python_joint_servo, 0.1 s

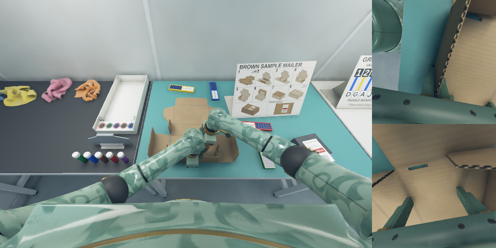R joints 40 19 -64 72 76 -85 -22, 435 -86 16, 0 20 -98, -100 -1 0, 89. L joints 24 -2 -56 79 54 -113 3, 331 -25 17, 1 0 -100, 100 1 1, 3. Torso joints 490. Base. Head 0 55. Camera 94 1 667, 58 0 -82, 0 -100 0
right.servo_j([0.704, 0.325, -1.114, 1.264, 1.325, -1.489, -0.376])
right.gripper.move(0.089)
left.servo_j([0.411, -0.030, -0.982, 1.384, 0.944, -1.979, 0.052])
left.gripper.move(0.003)
torso.move(0.490)
base.move(0.000, 0.000, 0.000)
head.move(0.001, 0.960)

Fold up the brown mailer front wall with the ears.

right.servo_j([0.728, 0.313, -1.115, 1.236, 1.345, -1.517, -0.375])
right.gripper.move(0.093)
left.servo_j([0.415, -0.034, -0.987, 1.348, 0.929, -1.940, 0.044])
left.gripper.move(0.000)
torso.move(0.489)
head.move(0.003, 0.959)
